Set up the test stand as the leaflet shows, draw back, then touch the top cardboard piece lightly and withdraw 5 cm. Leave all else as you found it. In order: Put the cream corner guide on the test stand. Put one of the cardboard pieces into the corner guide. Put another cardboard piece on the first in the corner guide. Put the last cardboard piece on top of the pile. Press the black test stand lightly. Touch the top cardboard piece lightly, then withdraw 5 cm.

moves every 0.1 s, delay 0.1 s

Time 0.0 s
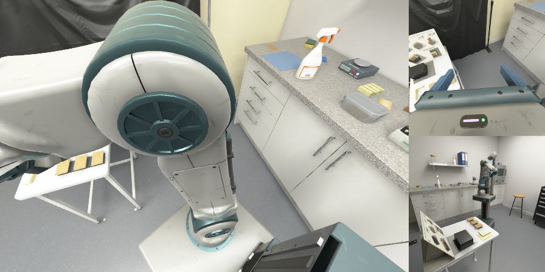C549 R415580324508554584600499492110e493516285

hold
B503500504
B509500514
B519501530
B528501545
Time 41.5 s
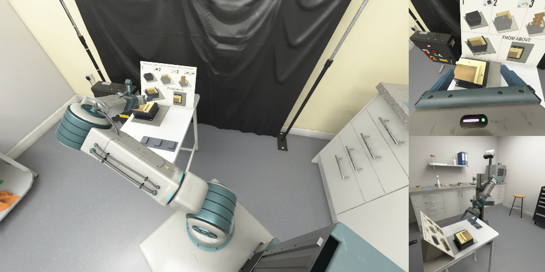C549 R408649450503556583600499498110e424579325

R504528515501516502500e490550511
R504526512501511501500e495540510
R501523508
R501514504500502500500
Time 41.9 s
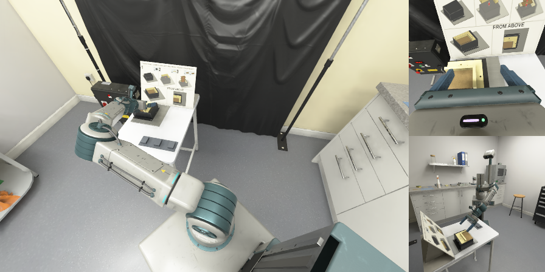C549 R409660455517556581598501479110e422595330

R501509502
R500505501
R500503500
R500501500
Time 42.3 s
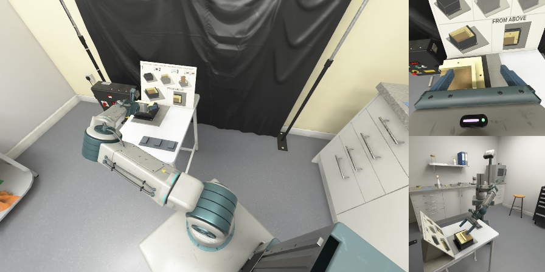C549 R409664456518556581597501477110e422598331

hold
hold
R500502500
R500504500
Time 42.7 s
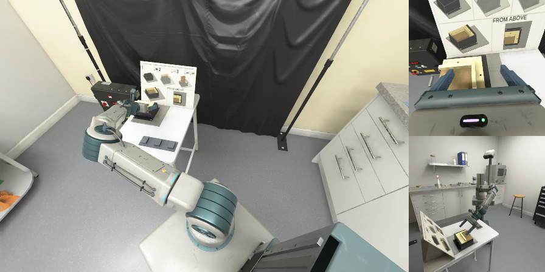C549 R409665456518556581597501477110e422598331

R500505500
R500503500
R500502500
hold
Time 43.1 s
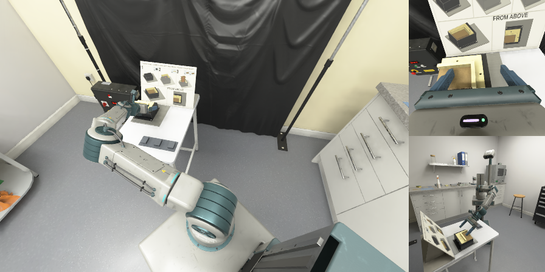C549 R409666456518556581597501477110e422599331

hold
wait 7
R500494500
R500487500
R500477499
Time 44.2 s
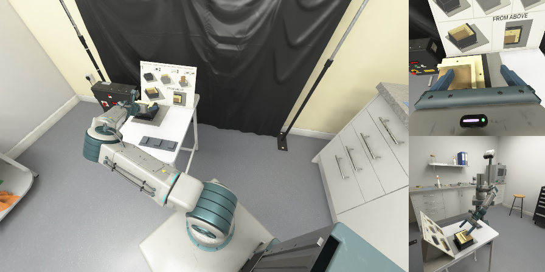C549 R409665456518556581597501477110e422599331

R500472499
R500474500
R501481500
R501490500
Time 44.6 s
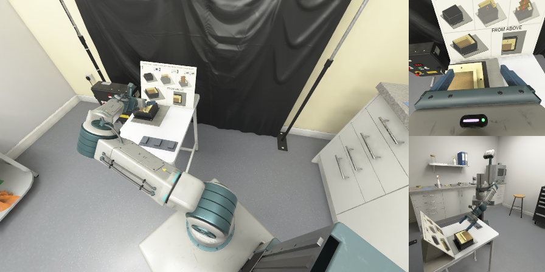C549 R409654456518556581597501477110e423590330

R500496500
hold
hold
hold
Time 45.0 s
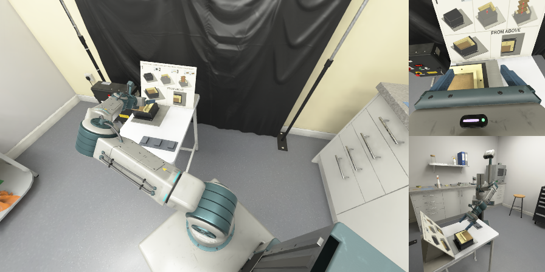C549 R409653456518556581597501477110e423589330

hold
hold
hold
hold
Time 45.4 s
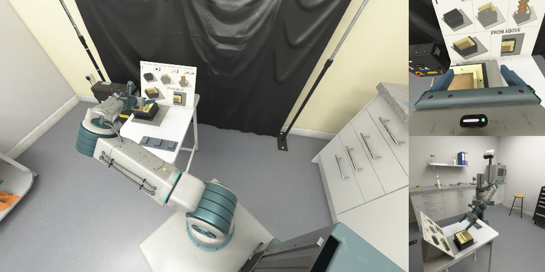C549 R409653456518556581597501477110e423589330

hold
hold
hold
hold
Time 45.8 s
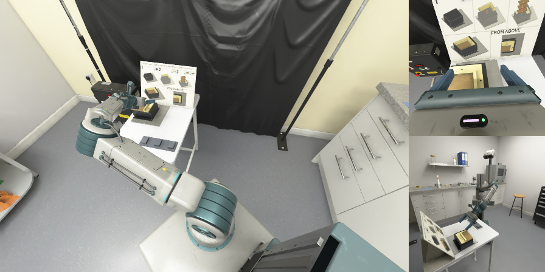C549 R409653456518556581597501477110e423589330

done
